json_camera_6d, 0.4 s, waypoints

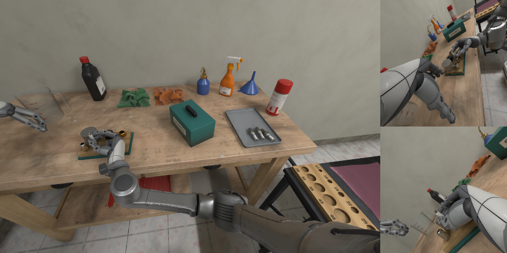R -348 44 555, -94 -26 21, 33 -70 63, 7, tips 17 39 134, 26 63 135, 7 61 135, -11 47 60. L -534 31 476, 0 74 68, -73 46 -50, 104, tips 9 10 133, 25 -112 135, 6 -113 135, -11 -113 131. Base. Head -8 42. Camera 647, 0 -74 -67
{"right": {"position": [-0.348, 0.044, 0.555], "rotation": [0.021, -0.665, -0.746, 0.332, -0.699, 0.633], "gripper": 0.007, "thumb": [0.017, 0.039, 0.134], "index": [0.026, 0.063, 0.135], "middle": [0.007, 0.061, 0.135], "ring": [-0.011, 0.047, 0.060]}, "left": {"position": [-0.534, 0.031, 0.476], "rotation": [0.683, 0.493, -0.538, -0.730, 0.461, -0.504], "gripper": 0.104, "thumb": [0.009, 0.010, 0.133], "index": [0.025, -0.112, 0.135], "middle": [0.006, -0.113, 0.135], "ring": [-0.011, -0.113, 0.131]}, "base": [0.000, 0.000, 0.000], "head": [-0.138, 0.734]}

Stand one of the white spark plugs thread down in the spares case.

{"right": {"position": [-0.349, 0.048, 0.558], "rotation": [0.023, -0.665, -0.747, 0.332, -0.699, 0.633], "gripper": 0.000, "thumb": [0.015, 0.054, 0.129], "index": [0.024, 0.055, 0.132], "middle": [0.006, 0.054, 0.131], "ring": [-0.011, 0.046, 0.060]}, "left": {"position": [-0.534, 0.031, 0.476], "rotation": [0.688, 0.496, -0.530, -0.725, 0.470, -0.502], "gripper": 0.104, "thumb": [0.009, 0.010, 0.133], "index": [0.025, -0.112, 0.135], "middle": [0.006, -0.113, 0.135], "ring": [-0.011, -0.113, 0.131]}, "base": [0.000, 0.000, 0.000], "head": [-0.138, 0.733]}
